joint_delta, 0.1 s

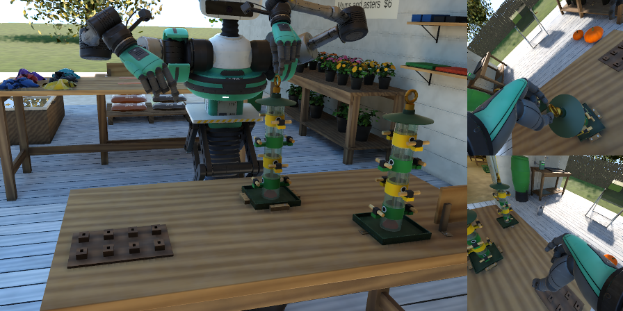R joints 115 64 -96 76 127 -71 -10, 560 -297 364, -20 38 -90, 88 48 1, 45, tips 15 6 125, 15 88 126, 7 43 74, -10 40 66, -21 39 59. L joints 128 38 -88 115 86 -88 74, 444 46 412, -1 0 -100, -100 5 1, 12, tips 15 -28 124, 15 -66 125, 6 -43 74, -10 -40 66, -22 -39 60. Torso joints 240. Base. Camera 1602 -411 546, -92 26 -31, 26 96 3

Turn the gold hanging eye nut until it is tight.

R499500500500500500499501t500500500i500500500m500500500r500500500l500501499 L564385430430539362804500t500500500i500500500m500500500r500500500l500500500 B500500500
